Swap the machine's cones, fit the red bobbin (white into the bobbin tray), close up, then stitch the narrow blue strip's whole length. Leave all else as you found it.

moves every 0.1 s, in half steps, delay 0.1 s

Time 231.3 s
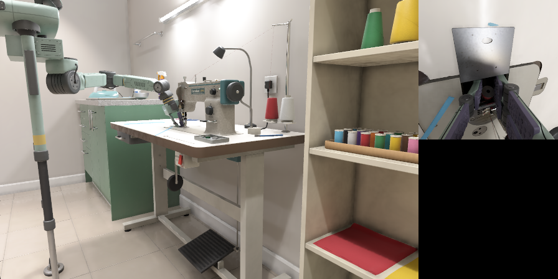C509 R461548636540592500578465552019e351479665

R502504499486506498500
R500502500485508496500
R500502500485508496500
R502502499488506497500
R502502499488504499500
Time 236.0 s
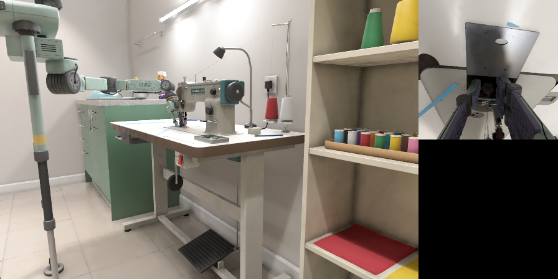C509 R460546635530591470576497565024e352487665

R496464520503504488540
R506482519504506480540
R514494516505508478540
R515496515505508476540
R516494517506508475540
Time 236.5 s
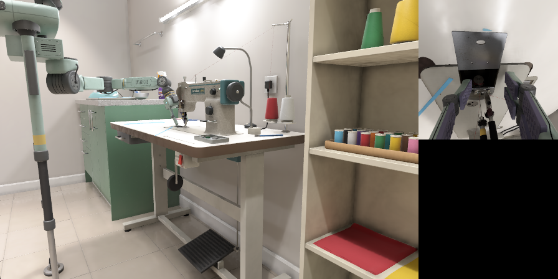C509 R461540640542586472577483561056e346486666

R516494517506508475540e477536502
R516496517505508476540e478536501
R515498515505508478532e480532500
R516500512504506480500
R515506504503504488500
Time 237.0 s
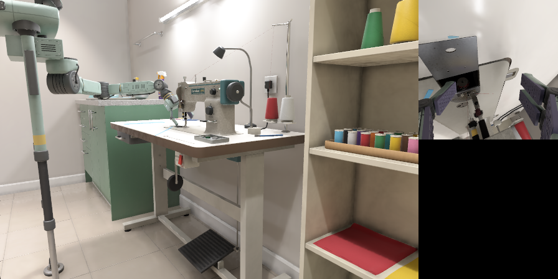C509 R465538644557577472576463554100e340495667

R513512499
R509510496
hold
hold
hold
R509512496
